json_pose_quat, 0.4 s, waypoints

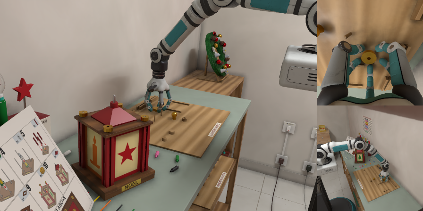R 686 -171 23, -1 0 -100, 68 -74 0, 53, tips 0 -35 146, 32 -11 147, 20 27 147, -20 28 147, -33 -11 146. Base. Camera 155 1086 526, 36 -87 -34, -91 -40 6
{"arm": {"position": [0.686, -0.171, 0.023], "rotation": [0.002, -0.932, -0.362, 0.002], "gripper": 0.053, "thumb": [0.000, -0.035, 0.146], "index": [0.032, -0.011, 0.147], "middle": [0.020, 0.027, 0.147], "ring": [-0.020, 0.028, 0.147], "little": [-0.033, -0.011, 0.146]}, "base": [0.000, 0.000, 0.000]}

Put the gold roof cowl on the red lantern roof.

{"arm": {"position": [0.686, -0.171, 0.022], "gripper": 0.042, "thumb": [0.000, -0.028, 0.146], "index": [0.026, -0.008, 0.147], "middle": [0.016, 0.022, 0.147], "ring": [-0.016, 0.022, 0.147], "little": [-0.027, -0.008, 0.146]}}
